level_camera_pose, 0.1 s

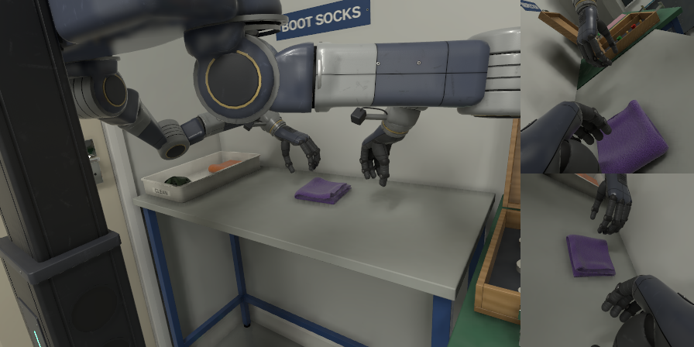R 251 281 796, 0 100 0, -21 0 98, 45, tips 15 17 124, 21 76 125, 4 77 125, -13 77 122, -28 79 109. L 94 303 1016, 17 98 -12, -79 21 58, 57, tips 15 -11 124, 21 -83 125, 4 -83 125, -12 -83 122, -28 -85 109. Base. Camera 384, -3 29 96, 99 11 0
R563570449500600500479500598045t500500500i500500500m500500500r500500500l500500500 L523576504517598488421521558057t500500500i500500500m500500500r500500500l500500500 B500500500

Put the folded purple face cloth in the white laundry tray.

R563570449499600500479500598045t500500499l500500499 L527581503517598487422521559059t500502500i500499500m500499500r500499500l500499500
